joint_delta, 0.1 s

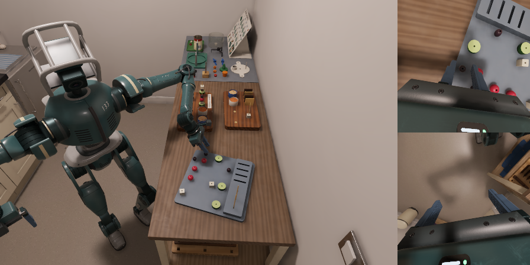R joints 145 87 -122 115 102 -109 29, 334 -417 233, 0 0 -100, 0 100 0, 110. L joints 82 85 -97 132 -132 77 90, 392 396 70, 40 30 -86, 59 -81 0, 36. Torso joints 395. Base. Camera 976 -233 1011, -51 50 -70, 70 72 0

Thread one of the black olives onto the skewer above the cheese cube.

R500500500500500500500500 L492492495500490495512500 B500500500
